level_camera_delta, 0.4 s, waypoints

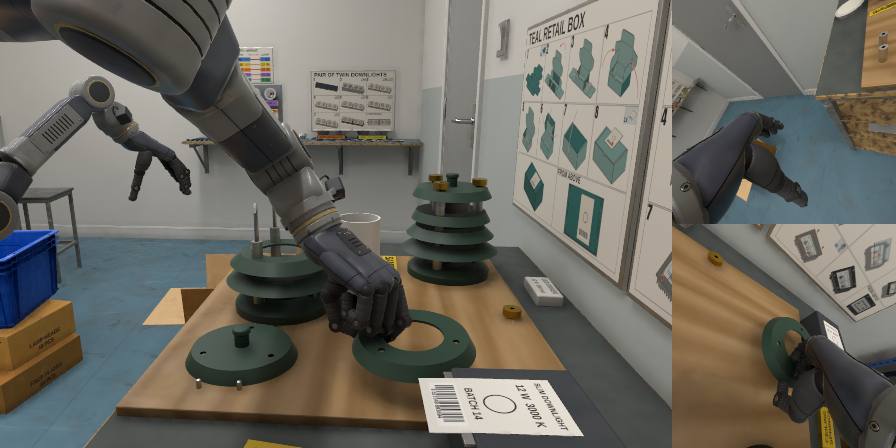R 32 277 529, -4 99 -10, 90 -1 -44, 3, tips 18 34 105, 18 59 107, 6 44 68, -10 41 61, -22 40 55. L -383 202 1081, 0 100 0, -79 0 -62, 96, tips 15 12 123, 21 -106 124, 4 -106 125, -13 -107 122, -28 -104 102. Base. Camera 321, 0 25 97, 100 0 0

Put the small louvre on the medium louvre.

R472419533500497499498t501504499i501496499m500500499r500500499l501500499 L500500500500500500500 B500500500
